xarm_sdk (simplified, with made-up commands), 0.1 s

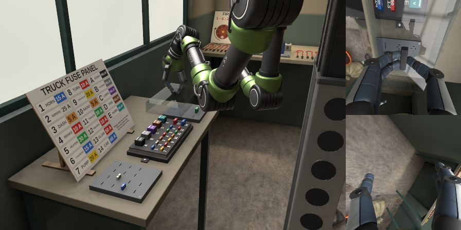R 299 -582 1, 34 -52 -78, 55 -57 61, 126, tips 0 -75 146, 12 74 147, -12 74 147. L 453 -225 132, -9 0 -100, 100 -2 -9, 8, tips 0 13 144, 12 -12 146, -12 -11 147. Base. Camera 12 938 572, 33 -85 -41, -93 -36 0
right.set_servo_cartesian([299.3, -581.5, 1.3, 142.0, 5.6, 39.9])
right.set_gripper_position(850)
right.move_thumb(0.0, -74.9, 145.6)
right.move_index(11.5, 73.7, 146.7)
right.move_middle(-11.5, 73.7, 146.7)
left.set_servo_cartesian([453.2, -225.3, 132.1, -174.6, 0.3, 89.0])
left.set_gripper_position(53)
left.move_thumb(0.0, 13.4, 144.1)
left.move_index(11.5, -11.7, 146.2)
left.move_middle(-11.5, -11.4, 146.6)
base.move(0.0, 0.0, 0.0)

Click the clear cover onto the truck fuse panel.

right.set_servo_cartesian([299.2, -581.2, 1.6, 141.9, 5.6, 39.9])
right.move_index(11.5, 73.6, 146.8)
right.move_middle(-11.5, 73.6, 146.8)
left.set_servo_cartesian([424.7, -169.5, 131.3, -174.4, -0.1, 89.5])
left.set_gripper_position(0)
left.move_thumb(0.0, -6.9, 133.8)
left.move_index(11.5, 7.1, 137.4)
left.move_middle(-11.5, 7.4, 138.2)
base.move(0.0, 0.1, 0.0)
